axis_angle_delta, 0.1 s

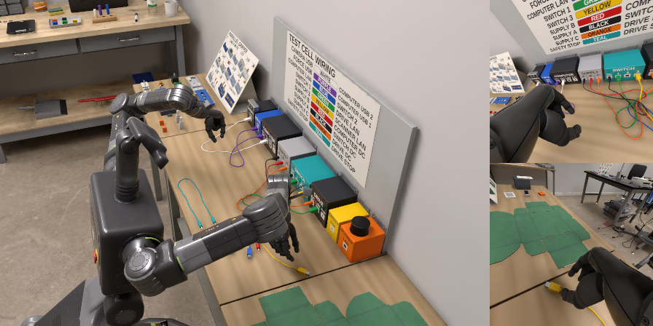R 508 -161 73, 31 -34 -89, -74 -67 0, 14, tips 15 26 125, 15 67 126, 6 43 74, -10 40 66, -22 39 60. L 420 317 240, 13 -22 -97, -87 -50 0, 12, tips 14 -28 124, 15 -66 126, 7 -43 74, -10 -40 66, -21 -39 59. Base. Camera 5 -1066 1183, 28 75 -59, 94 -35 0

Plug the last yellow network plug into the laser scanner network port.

right position: 1.1 -1.2 -0.7; rotation: 0.85 0.52 0.01 0.4; gripper: 1.3; thumb: 0.0 0.0 0.0; index: 0.0 0.0 0.0; middle: 0.0 0.0 0.0; ring: 0.0 0.0 0.0; little: 0.1 0.0 -0.1
left position: 0.0 0.0 0.0; gripper: 1.2; thumb: 0.0 0.0 0.0; index: 0.0 0.0 -0.1; middle: 0.0 0.0 0.0; ring: 0.0 0.0 0.0; little: 0.0 0.0 0.0
base: 0.0 0.0 0.0
